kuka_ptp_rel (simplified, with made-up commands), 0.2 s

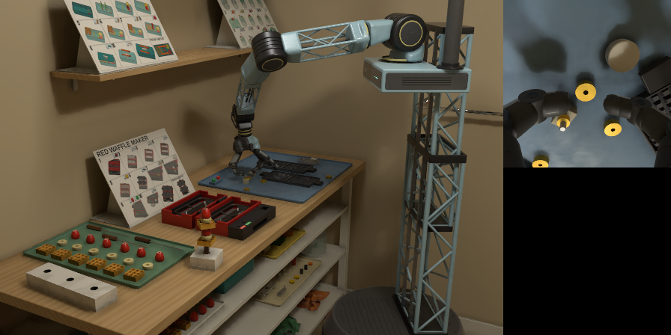R joints -14 94 -51 91 -90 -50 -101, 628 -270 34, -8 -3 -100, -91 -41 8, 34, tips 0 -30 158, 30 125 157, 0 28 160, -30 125 157. Torso joints 844. Camera 612 2224 825, 0 -96 -29, -100 0 0

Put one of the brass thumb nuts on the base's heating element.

PTP_REL {A1 0.29, A2 0.89, A3 0.53, A4 -0.84, A5 0.49, A6 0.56, A7 0.06}
GRIP(26.4)
SET_thumb({thumb_x 0.0, thumb_y 1.5, thumb_z 0.1})
SET_middle({middle_x 0.0, middle_y -2.7, middle_z 0.0})
